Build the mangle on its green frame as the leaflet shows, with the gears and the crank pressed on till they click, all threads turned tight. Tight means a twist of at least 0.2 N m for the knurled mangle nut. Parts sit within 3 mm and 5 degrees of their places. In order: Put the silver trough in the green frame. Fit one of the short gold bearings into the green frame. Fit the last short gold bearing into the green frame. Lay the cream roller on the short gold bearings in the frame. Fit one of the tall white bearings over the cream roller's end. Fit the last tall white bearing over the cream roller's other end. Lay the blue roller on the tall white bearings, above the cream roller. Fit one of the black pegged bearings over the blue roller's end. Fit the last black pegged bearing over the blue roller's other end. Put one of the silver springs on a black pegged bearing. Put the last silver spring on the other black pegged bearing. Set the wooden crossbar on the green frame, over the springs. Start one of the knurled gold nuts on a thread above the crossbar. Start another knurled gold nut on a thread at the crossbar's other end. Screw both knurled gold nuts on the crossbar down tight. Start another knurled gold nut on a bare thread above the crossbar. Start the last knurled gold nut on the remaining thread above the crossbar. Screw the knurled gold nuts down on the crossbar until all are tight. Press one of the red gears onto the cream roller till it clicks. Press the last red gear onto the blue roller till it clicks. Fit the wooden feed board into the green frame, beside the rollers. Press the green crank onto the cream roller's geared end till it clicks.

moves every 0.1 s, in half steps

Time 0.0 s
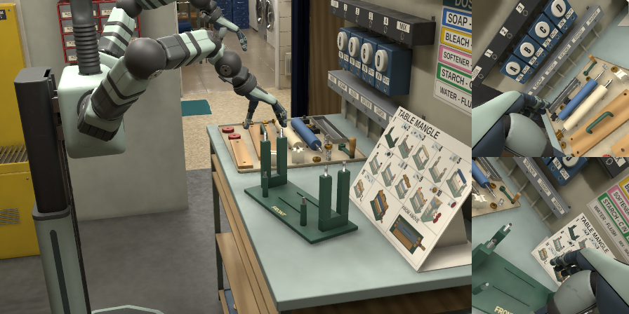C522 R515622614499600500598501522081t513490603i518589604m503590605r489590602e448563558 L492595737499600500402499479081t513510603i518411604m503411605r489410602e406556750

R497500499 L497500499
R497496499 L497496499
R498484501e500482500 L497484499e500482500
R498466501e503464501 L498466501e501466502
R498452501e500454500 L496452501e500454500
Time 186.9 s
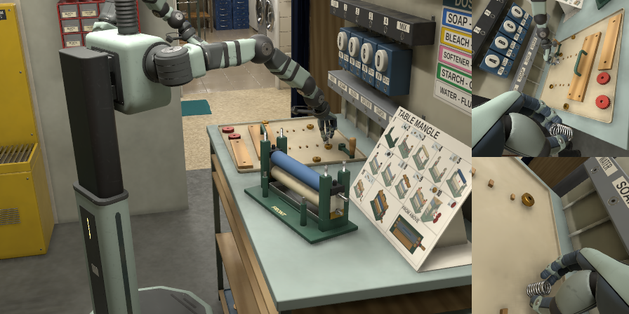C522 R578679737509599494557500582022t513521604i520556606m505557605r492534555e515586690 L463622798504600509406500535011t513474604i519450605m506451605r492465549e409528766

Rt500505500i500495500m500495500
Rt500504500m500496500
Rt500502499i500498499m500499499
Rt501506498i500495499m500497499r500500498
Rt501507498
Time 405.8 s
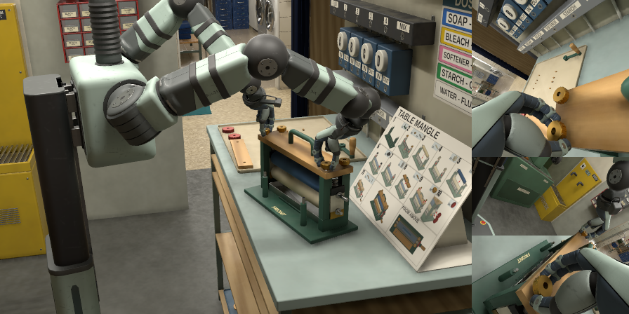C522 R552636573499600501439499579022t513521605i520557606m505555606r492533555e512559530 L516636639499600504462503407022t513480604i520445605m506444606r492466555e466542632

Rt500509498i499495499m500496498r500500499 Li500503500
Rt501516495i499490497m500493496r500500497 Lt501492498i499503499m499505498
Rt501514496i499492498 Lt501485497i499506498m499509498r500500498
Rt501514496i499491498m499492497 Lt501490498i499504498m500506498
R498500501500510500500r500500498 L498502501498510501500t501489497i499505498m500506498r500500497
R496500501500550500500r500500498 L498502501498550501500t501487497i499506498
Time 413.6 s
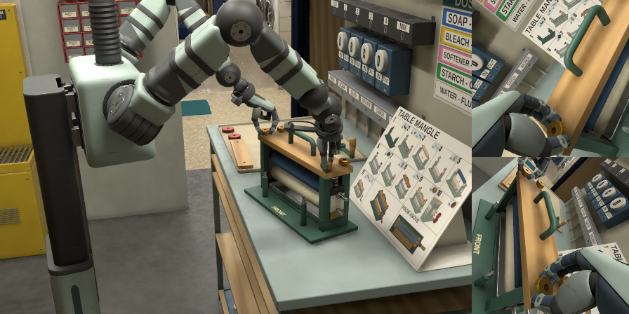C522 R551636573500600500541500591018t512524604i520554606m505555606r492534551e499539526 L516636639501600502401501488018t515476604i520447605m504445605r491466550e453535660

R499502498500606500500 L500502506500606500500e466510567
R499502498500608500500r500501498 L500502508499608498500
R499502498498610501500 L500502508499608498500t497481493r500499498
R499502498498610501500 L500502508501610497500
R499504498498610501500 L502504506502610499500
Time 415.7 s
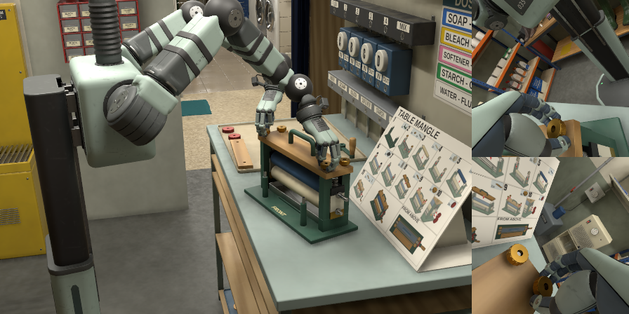C522 R551636573499600499553500415023t513521604i521556606m505557606r492536547e491543571 L516636640500600496543504590023t514478604i521443606m505441606r491464547e467556667

Rt500493500i499510499m500508499r500499504 Lt499507500i499492499m500493499r500501504
Rt500495500i499507500m500506499 Li499492499m500496499
Ri499503500m500502500r500499505 Lt499503500i499497500r500501505
Rr500499504 Lm501501500r500501504
Ri500499500r500499504 L497500499500498500500i500502500r500501504
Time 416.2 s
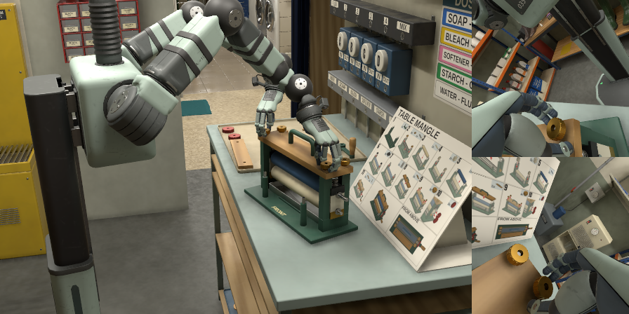C522 R551636573499600499553500415037t513515604i520565605m505564606r492534553e491543570 L516636640500600496543504590036t513484604i520435605m505436605r491465552e467556667

R499502498499468498500 L497500499500468500500
R499502498500424500500 L497502499500426500500r500500502
R496500499500398500500 L496500499500400500500
R494498500502392499500 L496498499500392500500e438454538
R497500499502392499500 L497498499500392500500
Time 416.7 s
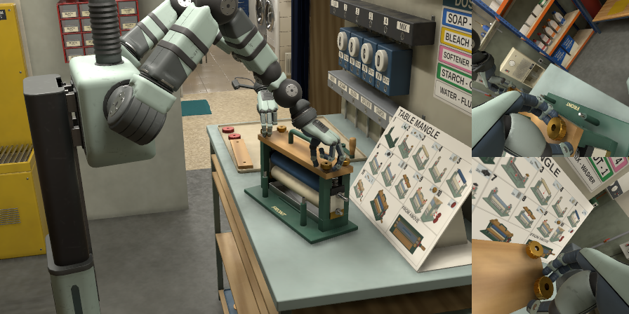C522 R551636573500600499594500466037t513514604i520564605m505564606r492534555e488534560 L516636639501600497479503598035t513484604i520437605m506436605r491466555e456547674

R501502497502392499500 L501500497500394500500
R501502497502392499500 L501502497500394500500
R501500496502390499500 L501500497499392498500
R499500496502392499500 L499498496501394497500
R499502498502394499500 L501498496500396500500e516464424
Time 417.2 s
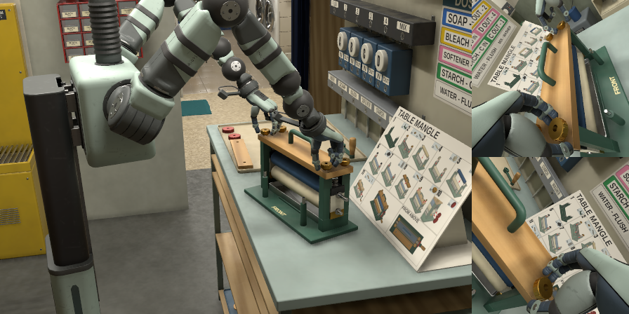C522 R551636573500600500580500561037t513514604i520564605m505564606r492534555e494533533 L516636639502600500407502536035t513484604i520437605m506436605r491466555e449537669

R501502497500394500500 L503500497500396500500e531486430
R501502497500392500500 L503502497499394498500e546508438
R500502500500390500500 L501502497499392498500e556514418
R498502501500390500500 L501500497500392500500
R497502499500390500500 L499502498501392502500
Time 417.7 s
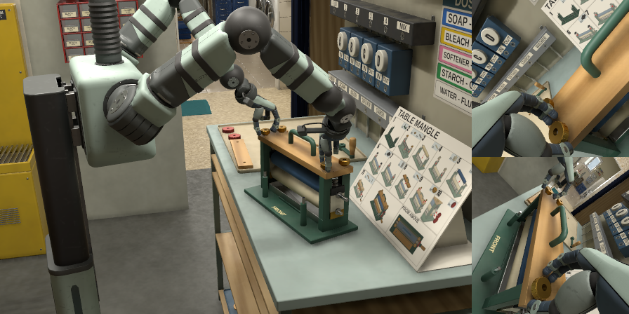C522 R552636573500600500502500600037t513514604i520564605m505564606r492534555e505546527 L517636639501600502413502452035t513484604i520437605m506437605r491466555e460537648

R497502497501392502500 L499504498500392500500
R497502499501420502500 L497504499500418500500
R497502499500464500500 L497504497498460501500
R494500502
R492498502500500500500 L494500500
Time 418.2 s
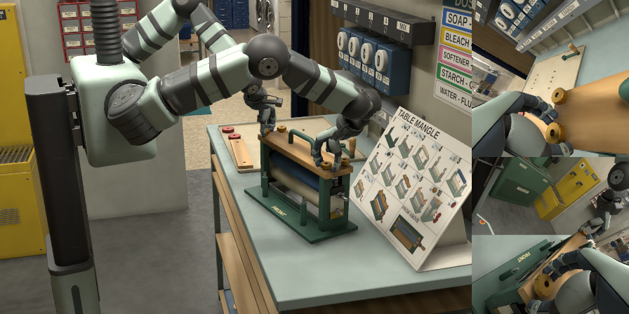C522 R552636572499600501439499580037t513514604i520564605m505564606r492534555e512558530 L517636639499600502462502408035t513484604i520437605m506437605r491466555e467542635

hold
Rm500499500
Rt500504500i500496500m500495500 Lt500497500i500503500m500504500
Rt500505500i500495500m500494500 Lt500496500i500504500m500505500
Ri500495500m500494500 Lt500496500i500504500
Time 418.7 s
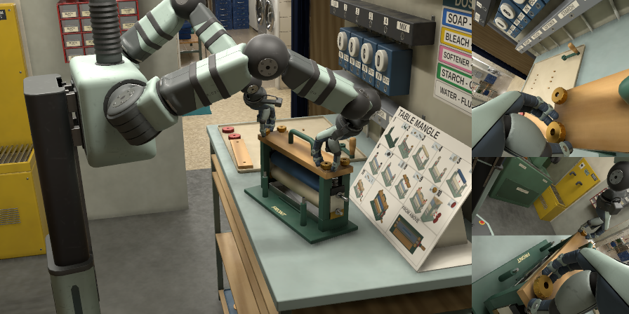C522 R552636573499600501440498580031t513517604i520561605m505560606r492534555e512558530 L517636639499600502462502408031t513483604i520439605m506440605r491466555e467542635

Rt500504500i500495500m500494500 Lt500496500i500504500m500505500
Rt500504500i500495500m500494500 Lt500497500i500504500m500505500
Rt500504500i500495500m500499499 Lt500497500i500504500m500505500
Rt500504500 Lt500496500i500504500m499500500
Rt500504499m500495498 Lt500501500i500504500
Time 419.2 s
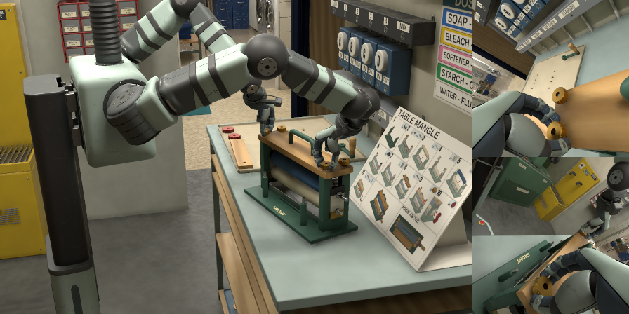C522 R552636573499600501440498580022t513521605i520556606m505556605r492534555e512558530 L517636639499600502462502408022t513479604i520445605m506444606r491466555e467542635

Rt500511497i499494498m500491497r500500498 Li500504500
Rt501514496i498492497m500489497 Lt500499500i500501500m500501500
Rt501515495i498492497r500500497 Lt500492499i499502500m500504499r500500499
Rt501517495i498491497m499490496 Lt501489498i499503499m500506498r500500497
R498502501500528500500t501518494i499490497m499489495r500500498 L498502501502528499500t501489497i499504498
R498500501498570501500t501519494m499488495r500500498 L498500501502570499500t501488497i499506498m500506498
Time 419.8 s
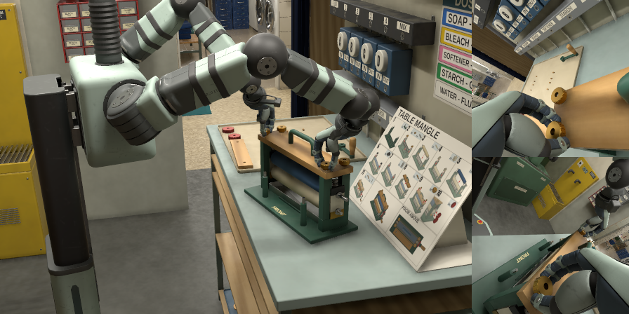C522 R552636573499600501446498584019t514523604i520555605m505554605r492534552e512557530 L517636639499600503455502411019t513477604i519447605m505444605r491466553e466541636

R498500501497600499500r500500498 L497500503501598497500t501486496m500507497r500500498
R498500501497610499500r500500498e452430479 L495500506501608497500t500484495i499506498m500508497r500500498e455476606
R498500501498610501500t501516495i498492498m499490497r500500498 L497500505501608497500t499482494i499507498r500500498e450486616
R500502500498608501500t501519494m499489496r500501498 L498502507501608497500t498481493i499508497m500509496r500500498e445486592
R500502500499608498500t502520493i498491497 L499500509501608497500m500508497r500499498e451486563
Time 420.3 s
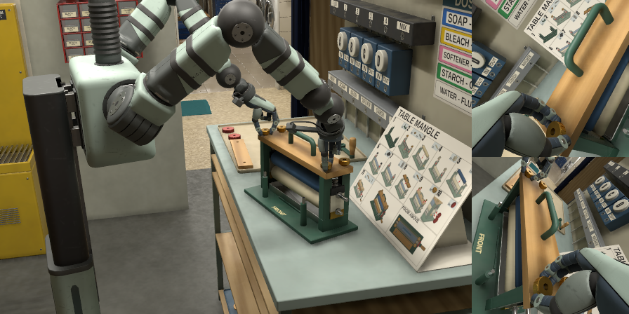C522 R552636573499600500538500592019t513523604i520554605m505554606r492534549e500540526 L516636638502600502401502486017t516476604i519448605m505446605r491466550e454535659

R498502501499610498500r500501499 L500500508502606499500r500499498e464508568
R500502500500610500500r500501499 L501500510500608500500t497482494r500499498e480530577
R498502501498608501500 L503500510499608498500
R498502501498608501500t500516495i499492497m500490496 L503500510499610498500
R498502501500610500500t500514496i499493498m501491497r500501499 L504500507501610497500t496481493r500499499
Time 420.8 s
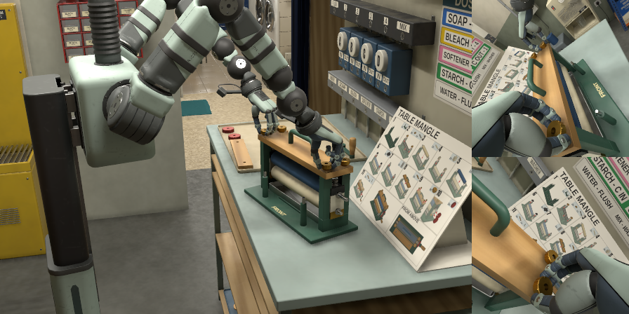C522 R551636573499600499598501518018t513523604i520554605m504554606r492536547e491532546 L516636638502600498434503575017t516476604i520447605m505445605r491464548e451541673

R498504501500610500500t500516495i499492498m500490496 L504502507501608497500
R497504499500610500500t501518494i499491498m500489496 L504502505499608498500t495482493i499509497
R497504499500610500500t501520493i498491497m499489495 L505502503500608500500
R497504499499610503500t501516495i498492498m500490496 L504502501502608499500t494483494m500510496
R497504499501584502500t501513496i499494498m500492497 L504500501501582497500
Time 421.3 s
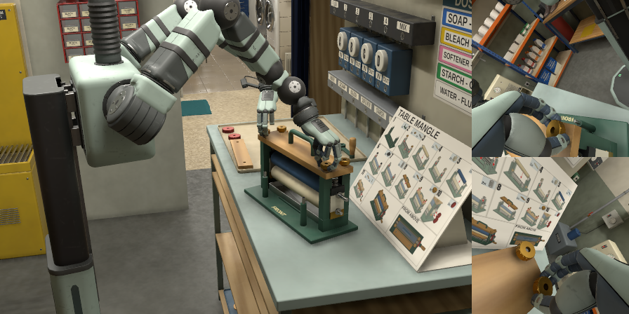C522 R552636573500600499567500426019t513523604i520554605m505554606r492537547e490540568 L515636639500600495527505596017t515475604i520447605m505444605r491464547e465554669

R496504499500540500500t501515495i499493497m500491496 L504500499502540499500
Rt501518494i499492497m500490496
Rt501520493i498491497m499489495
Rt501518494m499489496 Lt496484495i498508498
Rt500509498i499495499m500495498 Lt498492498i499504499m500505498
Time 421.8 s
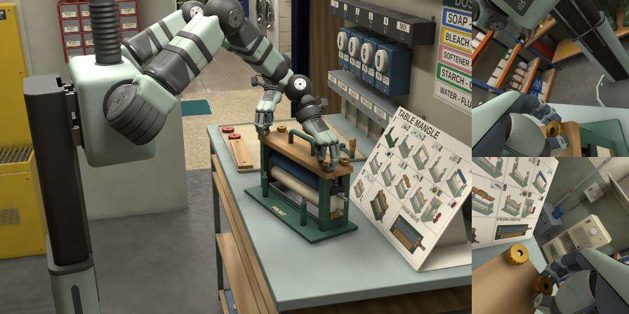C522 R551636573500600499553499415019t513523604i520555605m505554605r492537547e492543571 L516636640499600495544504590017t513475604i520447605m506444605r491464547e467556667

R497502499t500499500i501500500m501500500 Lt501500500i501500500m500501500
Rm501501500 Li500499500m500499500
Rt500499500i500501500 Lt500501500
Rm500501500 L502502499500500500500i499499500m500499500
Rt499499500i499502500m500501500 Lt499502500m500499500
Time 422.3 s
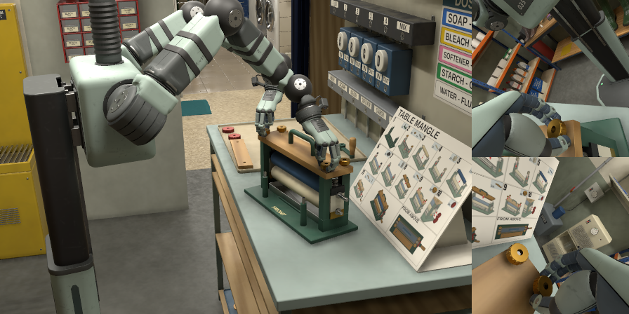C522 R551636573500600499553499415023t514521604i521557605m506556606r492537547e491543571 L516636639500600495544504590022t515477604i521444605m506442606r491464547e467557667

Rt499495500i500505500m499506500r500500501 Lt498506500i500495500m500495500r500500501
Rt499492500i499508500m499508500r500499504 L499502498t498507500i499492499m500493499r500501504
Rt499494500i500506500m500506499r500497505 Lt499506500i499492499m500496499r500502505
Rt500498500i500503500r500498506 Li499496500r500502506
hold
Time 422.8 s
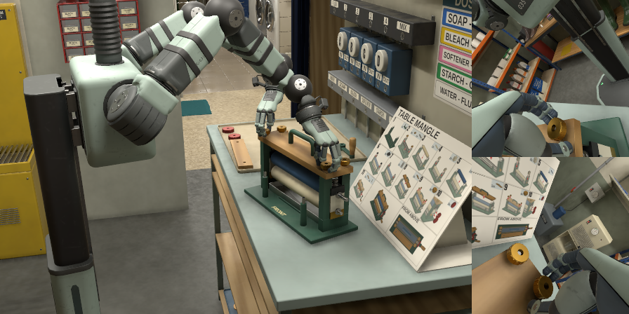C522 R551636573499600499553500415037t513515604i520564605m506564605r492534552e491543570 L516636639500600495544504590036t513484604i520435605m506436605r491466552e468557667

Rr500500504 Lr500501503
R499500498500472500500 L497500499500472500500i500501500
R499502498500428500500 L497500499500428500500
R496500499502400499500 L496498501500400500500
R494498500502392499500 L494498500500394500500e438452536
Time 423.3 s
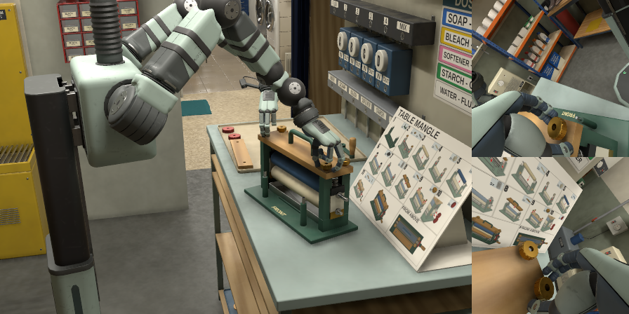C522 R552636573499600499584500446036t513515604i520564605m506564605r492534555e489537564 L516636640501600496501504600036t513485604i520436605m506436605r491467555e461550671

R497500499502390499500 L497500499500394500500
R500502500500390500500 L502500499500392500500
R502502499500392500500 L502500499500392500500
R501500497502392499500 L499500498499392498500
R499500496503392501500 L499498496499394498500
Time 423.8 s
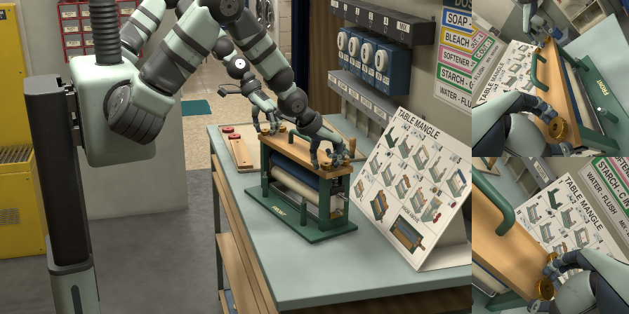C522 R551636573500600499591501542036t513515604i520564605m506564605r492534555e493532538 L516636639502600499417503555036t513485604i520436605m506436605r491467555e449539672

R499500496502394499500 L499498496499396498500
R499502498502394499500 L501500496500398500500e529480424
R499504498500392500500 L501502497500396500500e543506436
R498504501500390500500 L501502497500392500500e552514419
R498502501500390500500 L501502497500392500500
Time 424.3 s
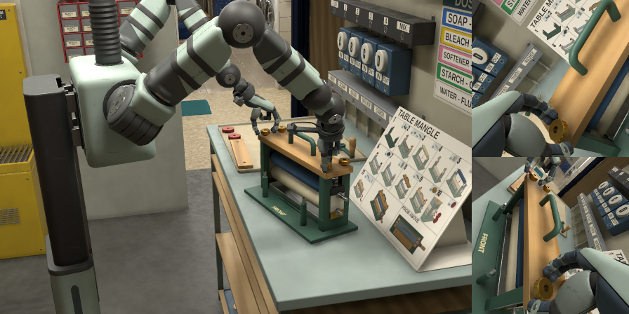C522 R551636573500600500514500599036t513515604i520564605m506564605r492534555e502543526 L516636640501600502407502463036t513485604i520436605m506436605r491467555e457535653

R497500499500390500500 L501500496500392500500
R497502497500392500500 L499502496500390500500
R496502499500416500500 L497504497500414500500
R496502501501458502500 L497504497498456501500
R494500502
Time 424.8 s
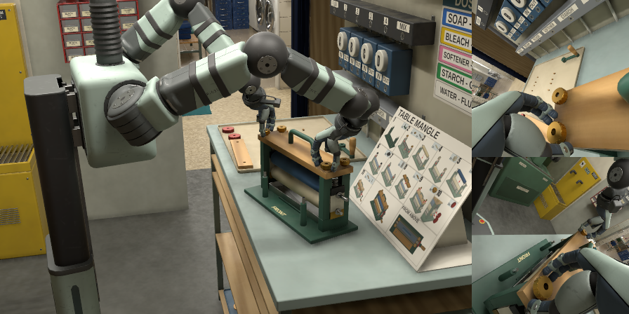C522 R552636573499600501439499579036t513515604i520564605m506564605r492534555e512558530 L517636639499600503461503408036t513485604i520436605m506436605r491467555e466542633

hold
hold
hold
Rt500501500i500498500m500499500 Lt500499500i500501500m499501500
Rt500505500i500495500m500496500 Lt500496500i500504500m499504500
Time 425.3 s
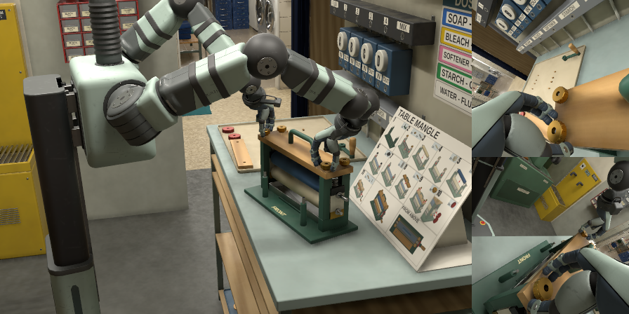C522 R551636573499600501439499579036t513515604i520564605m506564605r492534555e512558530 L517636639499600503461503408036t513485604i520436605m506436605r491467555e466542633

hold
Ri500495500m500496500 Lt500496500i500504500m500504500
Rt500503500i500495500m500496500 Lt500497500i500504500m500504500
Rt500499500i500495500m500496500 Lt499497500i500504500m500504500
Ri500495500m500496500 Lt499497500i500504500m500504500
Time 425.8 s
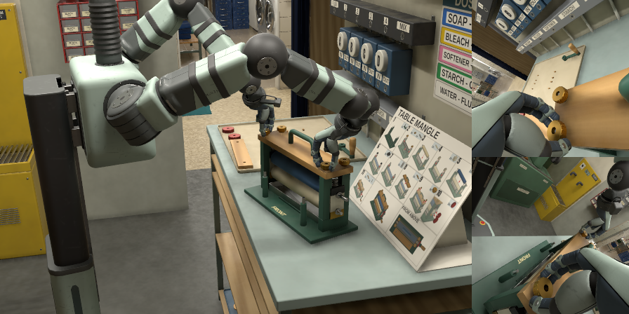C522 R551636573499600501439499579025t513519604i520556605m506558605r492534555e512558530 L516636639499600503461503408024t513479604i520443605m505442605r491467555e466542633

Ri500495500m500496500 Lt500497500i500504500m500504500
Ri500495500m500496500 Lt500496500i500504500m500499500
Ri499500500m500496500 Lt501500500i500499500m501500500
Rt500501500i499498499m499500500 Lt501492498i500502499m500504498
Rt500509498i499494498m499497498r500500499 Lt501485496i499507498m500508498r500500498
Rt501516496i499491497m499494497r500500497 Lt501486496
Rt501513497i499492498m500495498 Lt501486496i499507498m500508498r500500497
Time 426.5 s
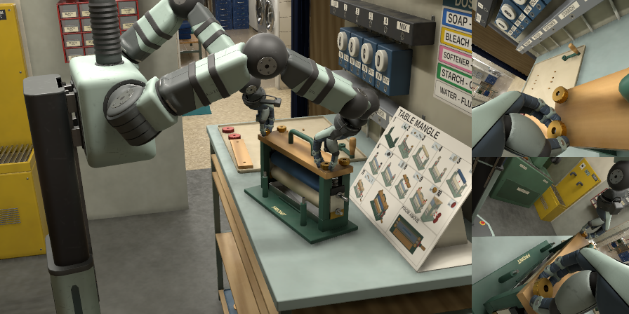C522 R551636573499600501439499579019t513521604i520552605m505553604r492534554e512558530 L516636639499600503461503408019t513476604i520446605m505444605r491466553e466542633

R498500501499508498500t501513497i498491497m500494498 L498500501502508499500i499507498
R498500501497546499500r500500498 L499500503502544499500t501485496r500500498
R498500501498586501500t501514497r500500498 L499500503500584500500m499508497r500500498
R500500500500606500500t501516496i498490497m500493497r500500498 L497500503500604500500t501483495i499507498r500500498
R500500500499608498500t502518495i498489496m500491496r500500498 L497502503499606498500t501481494i499508498m500509497r500499498e458480614
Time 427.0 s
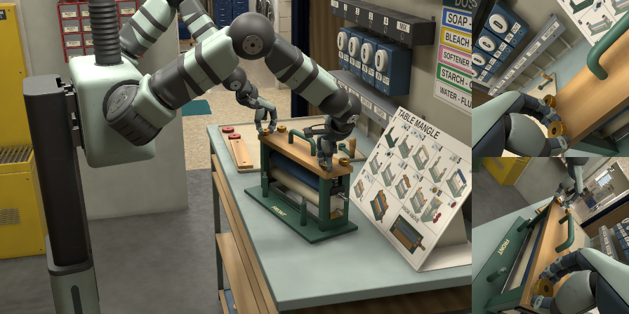C522 R551636573499600500487499599019t512521604i520552605m505553605r492534551e506547527 L516636639500600503421502439018t514477604i520447605m505445605r491466550e460536644

R500500500497606499500t503519494r500500498 L497502505499604498500t500479492i499509497m500509496r500499498e453492619
R500500500498606501500r500500498e459452502 L497502505501604497500t500480493e451492591
R499500498500604500500i498488496r500501498 L498502507501604497500r500499498e458496566
R499500496500604500500 L500502506502604499500t498480493
R499502498498606501500 L500502506502604499500
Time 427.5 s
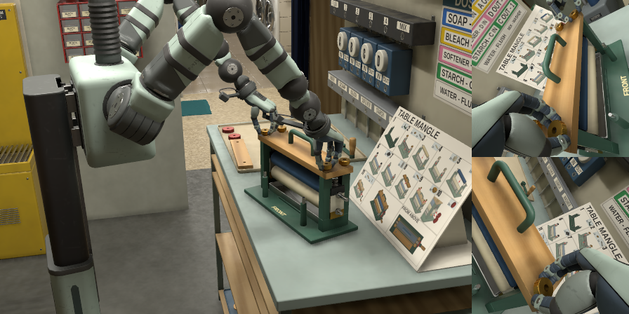C522 R551636573499600500581501559018t513523604i520552606m506554605r492535548e496535531 L516636639502600501408502538017t515476604i520447605m505446605r491465547e450535666

R497502499498608501500 L500502508499606498500
R497502499497608499500t502517495m499490496r500501499 L502502506499608498500
R497502497498608501500 L502504506499610498500
R497502497498610501500 L501504504501610497500
R497504497498610501500 L503504503502608499500
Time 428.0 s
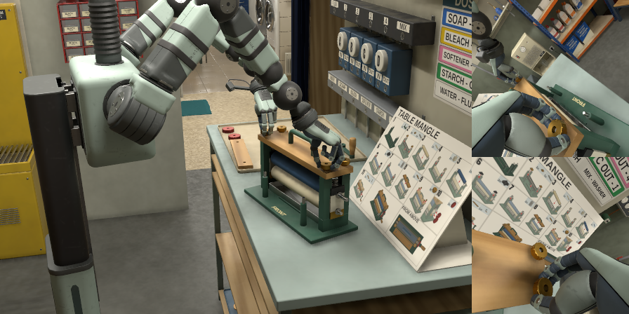C522 R552636573500600500593500464018t513522604i520552606m506554605r492536547e489534558 L516636639502600496482504598017t515475604i520446605m505445605r491465547e455546674

R497502497498610501500 L503504501502608499500t496481493r500499500
R496502499499608503500 L503504501500606500500
R494502500501576502500 L502504499500574500500
L502504499502532499500
R494502500500506500500
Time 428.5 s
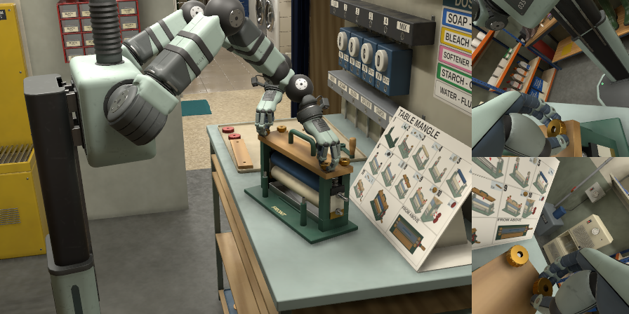C522 R552636572500600500553500415018t513522604i520552606m505553605r492536547e492543570 L516636640500600495543504590018t514475604i520445605m505444605r491464547e467556667

hold
Rt501516495i498489496m499493497 L502504499500500500500t498485495i498509498m500509497
Rt500507499i499495499m500497499 Lt499494498i499504499m500504499
Rt500499500i500501500m501500500 Lt500501500i501500500m500501500
Rm500501500 Li500499500m500499500
Rt500499500 Lt500501500
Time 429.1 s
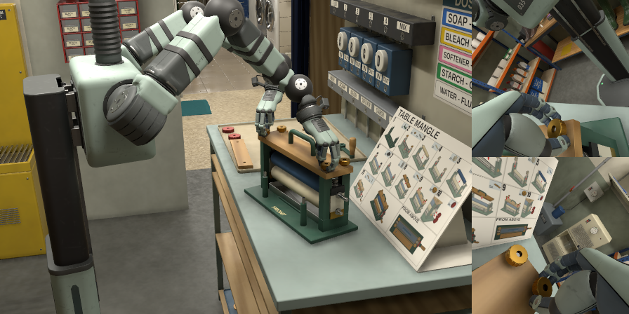C522 R552636572500600499552499415022t514520604i521554606m506555605r492536547e492543570 L516636639500600495544504590021t514476604i521444605m505443605r491464547e467557667

Ri499500500m500501500 Li499499500m500499500
Rt500498500i499502500m500502500 L497502499t499502500i500498500m500498500
Rt500495500i499507499m500506500r500499502 Lt499507500i500495499m500494499r500501502
Rt499494500i499511499m500508500r500499504 Lt499508500i499493499r500501504
Rt499496500m500506500r500498505 Li499495500m500497500r500501504
Rt499499500i500504500r500499505 Lr500501505
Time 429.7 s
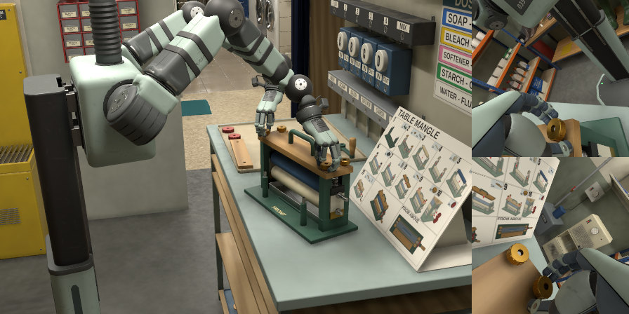C522 R551636573499600499553500415036t513515604i519564605m506563605r492535550e492543570 L516636640500600495543504590035t513484604i520436605m505436605r491465550e467557667

Rr500499504 Lr500501504
R499502498500496500500i501498500r500500503 L497500499500496500500r500501504
R499502498500464500500 L497500499500464500500t500500501
R499500498500420500500i500499500r500500501 L498500501500422500500
R496498499502396499500 L496500499500398500500
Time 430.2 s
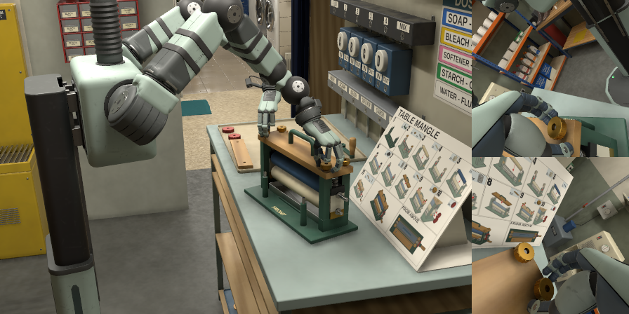C522 R552636573499600499575500433036t513515604i520564605m506563605r492534555e490539567 L517636640501600496517504598036t513485605i520436605m505437605r491466555e463552670

R494498500502392499500 L496500499500392500500e439454534
R497502499502392499500 L497500499500392500500
R501502497500392500500 L499500498500394500500
R501502497500392500500 L501500497499394498500
R499500498502390499500 L501498497499392498500
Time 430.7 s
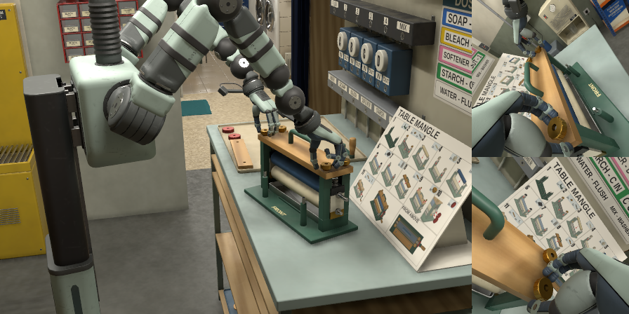C522 R552636573499600499596501527036t513515604i520563605m506563605r492534555e492532543 L516636639503600499427503568036t513485605i520436605m505437605r491466556e450541673

R499500498503390501500 L499498496500392500500
R501502496502390499500 L499500496500394500500e518470430
R501504496502392499500 L501502497499394498500e534492441
R500502500500394500500 L501500497499396498500e546508433
R498502501500392500500 L501500497500396500500
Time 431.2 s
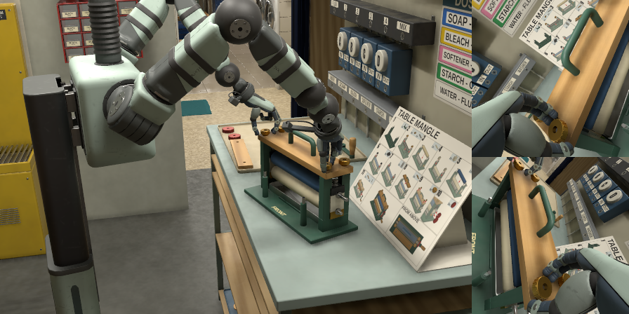C522 R552636573500600500530500595036t513515604i520563605m506563605r492534555e501541526 L516636639502600502403502477036t513485605i520436605m505437605r491466556e455535658

R496502499500392500500 L501502497500394500500
R497502497500392500500 L501502496500392500500
R497502499500392500500 L499502496500392500500
R498502501500424500500 L497504499498422501500
R496502501498468501500 L497504499498464501500
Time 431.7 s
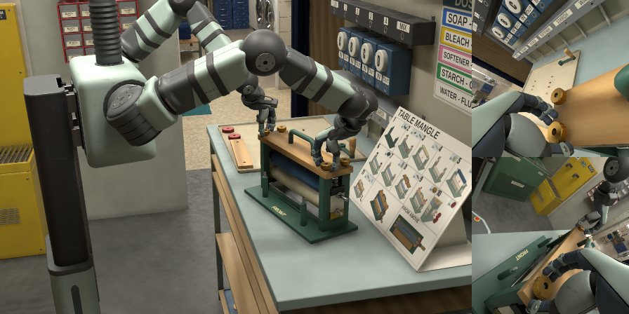C522 R552636572500600501442500581036t513515604i520563605m506563605r492534555e512557530 L517636639499600504458503409036t513485605i520436605m505437605r491466556e466541634

hold
R492498500500500500500
hold
R500502500
Rt500502500i500498500m500498500 Lt500497500i500502500m500502500
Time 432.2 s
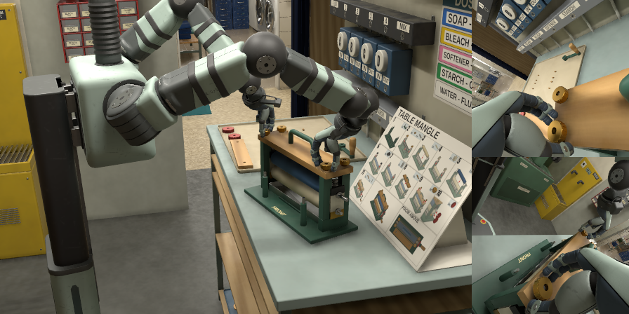C522 R552636573500600500439500580036t513515604i520563605m506563605r492534555e512558531 L517636639499600503462503408036t513485605i520436605m505437605r491466556e466542633

Rt500505500i500495500m500495500 Lt500494500i500505500m500505500
Lm500505500
Rt500504500i500495500m500495500 Lt500495500i500505500m500505500
Rt500504500i500495500m500495500 Lt500495500i500504500m500505500
Rt500504500i500495500m500495500 Lt500495500i500504500m500505500
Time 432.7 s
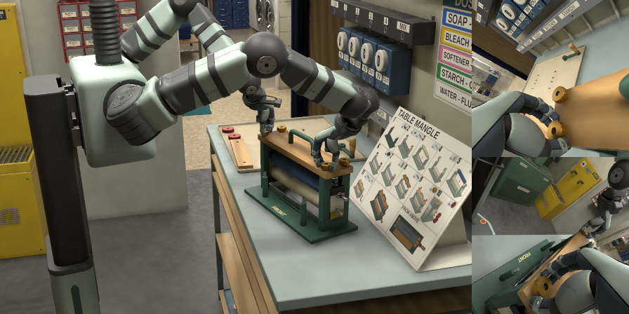C522 R552636573500600500440500580024t513520604i520557605m506557605r492534555e512558531 L516636639499600503462503408023t513478605i520442605m505443605r491466556e466542633

Rt500504500i500495500m500495500 Lt500500499i500505500m500503500
Rt500502500i500499500m500499500 Lt500500499i500505500m500500499
Rt501510497i499495498m499496498r500500499 Li500505500m500500499
Rt501518494i499492497m499493496r500500497 Lt500492499i500501500m500504499
Rt502521493i499490497m499491496 Lt501484496i499504498m500507498r500500498
Lt501482495i499505497m500508497
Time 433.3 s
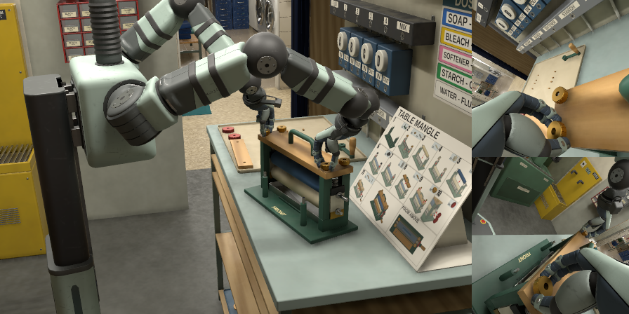C522 R552636573500600500440500580019t513523604i520555605m505555605r492534553e512558531 L517636639499600503462503408020t513478605i520446606m505444605r491466556e466542633

R496500501500512500500i498489497m500490497r500500498 L498500501500514500500i499506498r500500497
R497500503501552502500m500490496r500500498 L498500501500554500500i499507498m499509497
R497500503501590502500t502520493r500500498 L496500501500590500500t501484495r500500498e469468568
R496500501500606500500t502520494m500492497r500500498 L497500503499604498500t501482494m499510497r500500498
R498500501500608500500t503519494r500500498 L497500505499606498500t501481494i499508498m500510496r500500498
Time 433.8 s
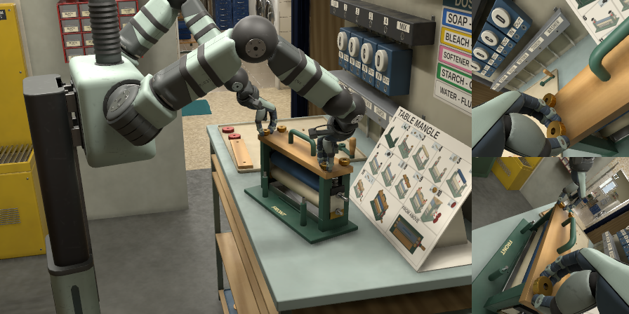C522 R552636573499600501481499598018t512523604i520554605m505554605r492534550e506547527 L516636639499600503425502434018t513476604i520447605m505445605r491466552e460536646

R498500501500608500500t503521493m500491497r500501498 L497500505501604497500t501478493m500511496r500500498e450490608
R498502501498606501500 L497502505501604497500i499509497m500510496r500499498e452490580
R498502501497606499500 L498502507502604499500t499478492r500499498e460500567
R498502501497608499500m500491496r500501499 L500500506502606499500r500499498
R498502501500608500500 L500502506500608500500
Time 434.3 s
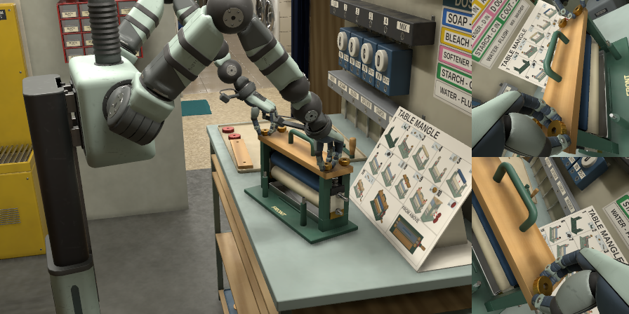C522 R551636572499600500578500562018t512523604i520555605m505554605r492535548e495534533 L516636638502600501406502534017t515476605i521447605m505446605r491465549e449536668

R499502503500608500500 L502502508499610498500
R499502503500610500500 L502502506499610498500t498479493i498509497r500499499
R499504503498610501500 L502502506500608500500
R499504503498610501500 L503504503500608500500
R498504501500610500500t504520493r499501499 L503504503502610499500t496480493
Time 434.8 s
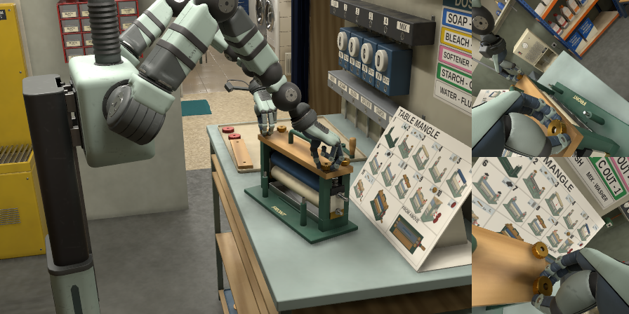C522 R551636572500600499595500468018t512523604i520554605m506554605r492536547e489534560 L516636639503600496478504597017t516475605i520446605m505445605r491464547e456547674

R500504500500610500500 L503504501502610499500
R500504500500600500500 L502504499503598501500
R499504503500562500500 L502504499501560502500t496481493m500512495
R499504503501524502500
L501502497502504499500
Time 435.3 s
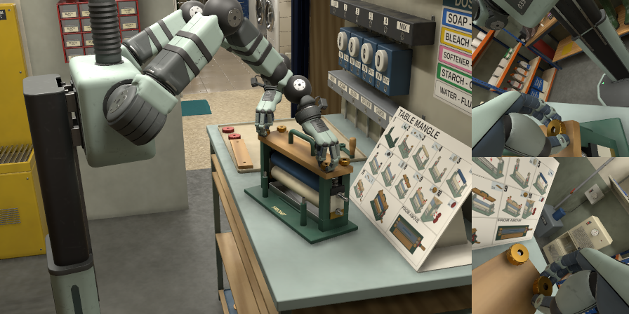C522 R551636572501600499553499415018t512523604i520554605m506554605r491537546e491543571 L516636639500600495543504590017t514475604i520446605m505444606r491464547e467556667

hold
Rt503514496i499492497m499494498
Rt503515496
Rt504516495i499491497
Rt503515496i499491498 Lt497484494i498509497m500511495
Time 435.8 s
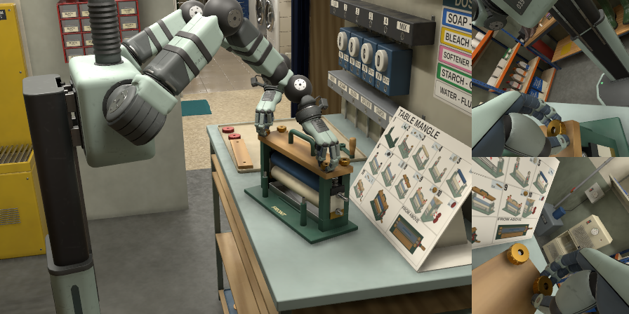C522 R551636573500600499553499415019t513523604i520555605m505554605r491537546e491543571 L516636639501600495544504590017t514475604i520446605m505444605r491464547e467556667

Rt501506499i499496499m500497499 Lt498493498i499504499m500505498
R500502500t500499500i499500500m501500500 Lt501500500i500499500m499500500
Ri500501500m500501500 Lt500501500m500499500
Rt500499500 Li500499500m500499500
Ri500501500m500501500 Lt499501500m500499500
